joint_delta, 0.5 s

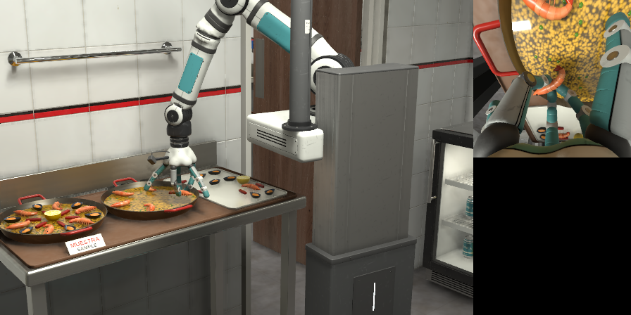R joints -38 47 109 0 24 88, 442 301 70, 0 0 -100, 64 -77 0, 15, tips 0 -15 147, 105 -35 135, 9 12 147, -9 13 147, -105 -34 135. Torso joints 889. Base. Camera -1373 1090 705, 85 -46 -26, -48 -88 0

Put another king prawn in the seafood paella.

R500521485504495499485t500503499i500500500m499497499r500498499l500500500 B500500500
